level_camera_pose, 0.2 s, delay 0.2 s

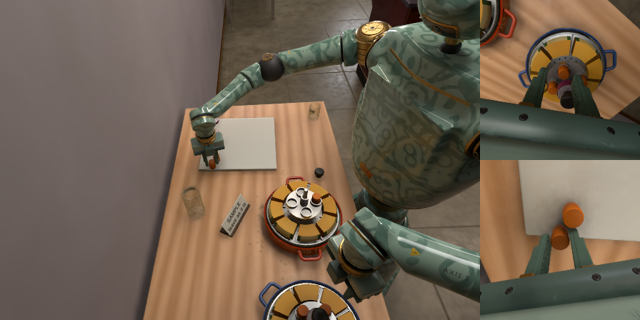R -164 820 731, 0 100 0, 97 0 25, 28. L 172 640 213, 0 100 0, 32 0 -95, 36. Base. Camera 867, -5 75 67, 100 7 0
R459705433500600500597500525028 L543660303500600500532500405036 B500500500

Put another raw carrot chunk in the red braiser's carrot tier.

R459705433500600500597500525023
